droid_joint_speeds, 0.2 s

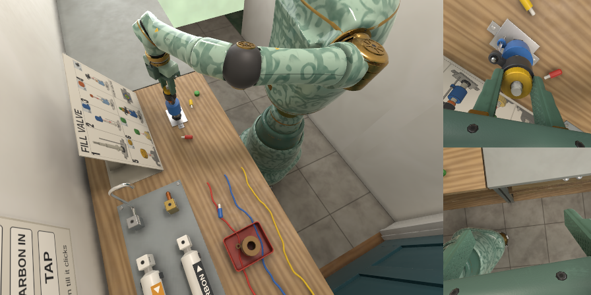R joints -25 75 72 142 -125 127 -22, 305 -379 293, 42 10 -90, 30 -95 4, 110. L joints 108 5 -107 63 137 -98 123, 560 25 176, 0 0 -100, -62 79 0, 34. Torso joints 343. Base. Camera 497 585 725, -11 -46 -88, -97 22 1

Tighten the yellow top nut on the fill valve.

[0.00, 0.00, 0.00, 0.00, 0.00, 0.00, 0.00, 0.00, -0.25, 0.07, 0.45, 0.00, -0.28, -0.30, -1.84, 0.78, 0.000, 0.000, 0.000, 0.00]
